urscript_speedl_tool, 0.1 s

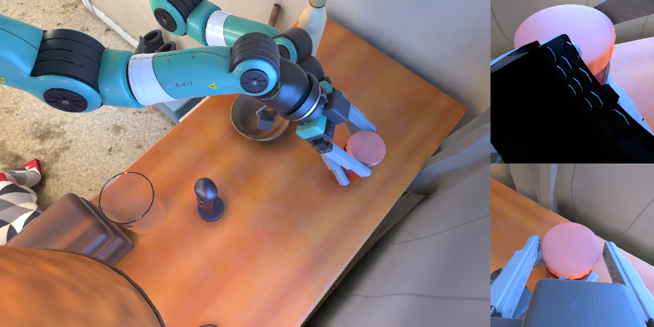R 204 483 229, 77 61 -19, -25 1 -97, 70. L 212 554 224, 54 49 -68, -79 0 -62, 60. Base. Camera 600, 1 92 38, 100 -1 0

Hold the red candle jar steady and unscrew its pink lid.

speedl(in_tool([0.003, 0.004, -0.003, -0.37, 0.05, 0.29]), a=5) # right
rq_move(33) # right
speedl(in_tool([0.000, 0.000, 0.000, 0.00, 0.00, 0.00]), a=5) # left
rq_move(93) # left
set_base([0.000, 0.000, 0.00])
